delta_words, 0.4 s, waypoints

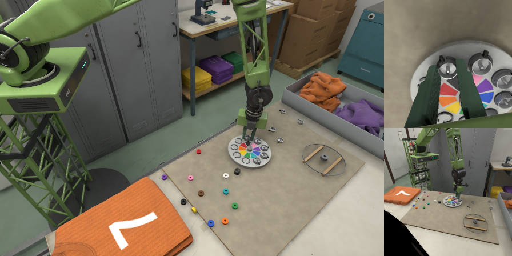R 235 711 691, 0 100 0, 97 0 -26, 23. Base. Camera 741, 0 68 73, 100 1 0

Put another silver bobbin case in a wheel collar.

R up 1 tipaway 0 open 15 B500500500
